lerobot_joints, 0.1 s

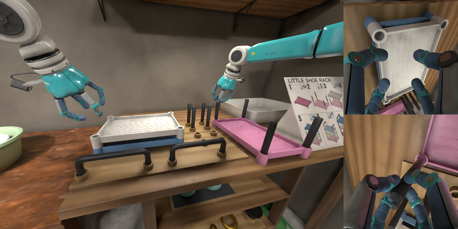R joints 65 67 -60 69 -99 64 63, 626 -472 152, 41 -1 -91, -62 73 -29, 13, tips 0 -10 122, 15 0 123, 0 17 123, -12 0 122. L joints 90 44 -82 98 -107 59 115, 553 71 180, 43 -26 -87, 76 62 18, 50, tips 0 32 123, 32 0 123, 0 -32 123, -32 0 123. Torso joints 406. Base. Head -21 20. Camera 164 -34 280, 88 -34 -34, -36 -93 0
{"right_j1.pos": 65.4, "right_j2.pos": 67.5, "right_j3.pos": -59.8, "right_j4.pos": 69.4, "right_j5.pos": -99.5, "right_j6.pos": 64.4, "right_j7.pos": 63.4, "right_grip.pos": 11, "right_thumb_x.pos": 0.0, "right_thumb_y.pos": -10.1, "right_thumb_z.pos": 122.5, "right_index_x.pos": 14.8, "right_index_y.pos": 0.0, "right_index_z.pos": 122.9, "right_middle_x.pos": 0.0, "right_middle_y.pos": 16.6, "right_middle_z.pos": 123.1, "right_ring_x.pos": -12.0, "right_ring_y.pos": 0.0, "right_ring_z.pos": 121.7, "left_j1.pos": 89.8, "left_j2.pos": 44.3, "left_j3.pos": -82.0, "left_j4.pos": 97.7, "left_j5.pos": -107.2, "left_j6.pos": 58.7, "left_j7.pos": 115.3, "left_grip.pos": 40, "left_thumb_x.pos": 0.0, "left_thumb_y.pos": 31.7, "left_thumb_z.pos": 122.9, "left_index_x.pos": 31.9, "left_index_y.pos": 0.0, "left_index_z.pos": 123.2, "left_middle_x.pos": 0.0, "left_middle_y.pos": -32.0, "left_middle_z.pos": 122.8, "left_ring_x.pos": -31.8, "left_ring_y.pos": 0.0, "left_ring_z.pos": 123.0, "t1.pos": 406.5, "forward.pos": 0.0, "left.pos": 0.0, "turn_left.pos": 0.0, "pan.pos": -21.0, "tilt.pos": 19.6}

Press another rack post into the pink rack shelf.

{"right_j1.pos": 64.7, "right_j2.pos": 67.2, "right_j3.pos": -60.0, "right_j4.pos": 69.2, "right_j5.pos": -99.8, "right_j6.pos": 63.4, "right_j7.pos": 63.5, "right_grip.pos": 0, "right_thumb_x.pos": 0.0, "right_thumb_y.pos": 2.1, "right_thumb_z.pos": 115.4, "right_index_x.pos": -8.2, "right_index_y.pos": 2.0, "right_index_z.pos": 108.9, "right_middle_x.pos": 2.0, "right_middle_y.pos": -6.5, "right_middle_z.pos": 109.2, "right_ring_x.pos": 3.0, "right_ring_y.pos": 2.0, "right_ring_z.pos": 113.7, "left_j1.pos": 89.8, "left_j2.pos": 44.3, "left_j3.pos": -82.0, "left_j4.pos": 97.7, "left_j5.pos": -107.2, "left_j6.pos": 58.7, "left_j7.pos": 115.3, "left_grip.pos": 40, "left_thumb_x.pos": 0.0, "left_thumb_y.pos": 32.2, "left_thumb_z.pos": 122.9, "left_index_x.pos": 31.5, "left_index_y.pos": 0.0, "left_index_z.pos": 122.4, "left_middle_x.pos": 0.0, "left_middle_y.pos": -32.1, "left_middle_z.pos": 122.7, "left_ring_x.pos": -32.4, "left_ring_y.pos": 0.0, "left_ring_z.pos": 123.1, "t1.pos": 406.5, "forward.pos": 0.0, "left.pos": 0.0, "turn_left.pos": 0.0, "pan.pos": -20.9, "tilt.pos": 19.7}
